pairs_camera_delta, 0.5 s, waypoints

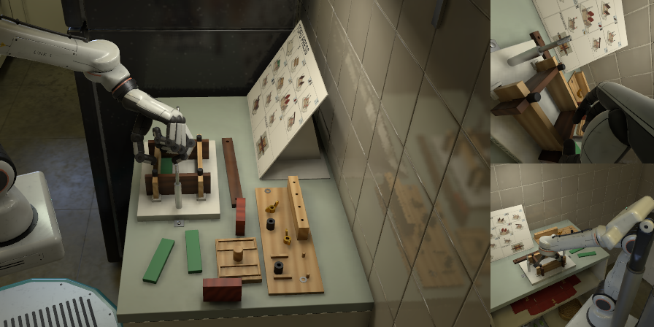R -199 5 1358, 4 99 10, 100 -5 8, 19, tips 24 38 154, 25 95 157, 9 62 102, -14 57 89, -31 57 80. Base. Camera 950, 3 -78 -62

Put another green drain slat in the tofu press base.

position x=+35 y=-36 z=-72 rotation rx=+5.2 ry=+1.9 rz=+2.2 grip=+4 thumb thumb_x=-1 thumb_y=-3 thumb_z=+0 index index_x=-1 index_y=+3 index_z=+0 middle middle_x=+0 middle_y=+0 middle_z=+3 ring ring_x=+0 ring_y=-1 ring_z=+4 little little_x=+1 little_y=+0 little_z=+3 | base forward=+0 left=+0 turn_left=+0.0
